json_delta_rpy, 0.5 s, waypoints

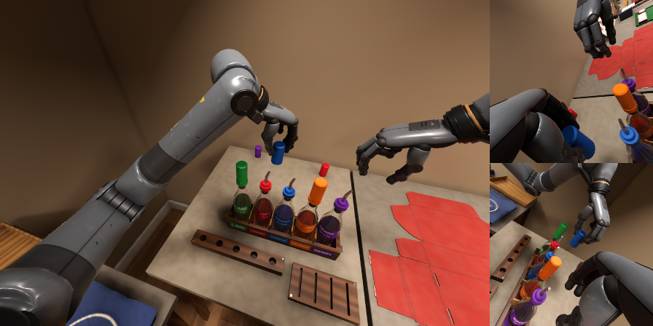R 466 -240 313, 2 5 -100, 44 90 5, 37, tips 16 20 124, 26 73 125, 6 74 125, -13 40 66. L 538 -25 307, 3 -5 -100, -52 85 -6, 22, tips 17 -25 123, 25 -65 125, 6 -63 124, -14 -43 56. Base. Head 8 41. Camera 134 11 601, 75 10 -66, 13 -99 0

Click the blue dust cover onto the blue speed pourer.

{"right": {"position": {"x": -0.3, "y": 0.0, "z": -0.8}, "rotation": {"roll": -0.1, "pitch": -0.1, "yaw": 0.2}, "thumb": {"thumb_x": 0.1, "thumb_y": -0.1, "thumb_z": 0.0}, "index": {"index_x": 0.2, "index_y": -0.1, "index_z": 0.0}, "middle": {"middle_x": 0.0, "middle_y": 0.5, "middle_z": 0.4}, "ring": {"ring_x": -0.2, "ring_y": 0.2, "ring_z": -0.4}}, "left": {"position": {"x": -57.3, "y": -39.8, "z": 24.0}, "rotation": {"roll": 0.0, "pitch": 0.3, "yaw": 7.4}, "grip": 0.08, "thumb": {"thumb_x": 2.5, "thumb_y": -19.9, "thumb_z": -5.0}, "index": {"index_x": -1.0, "index_y": 11.9, "index_z": -3.4}, "middle": {"middle_x": 0.0, "middle_y": 8.7, "middle_z": -3.3}, "ring": {"ring_x": 0.2, "ring_y": 0.5, "ring_z": 0.1}}, "base": {"forward": 0.2, "left": 0.0, "turn_left": 0.0}, "head": {"pan": 0.1, "tilt": 0.0}}
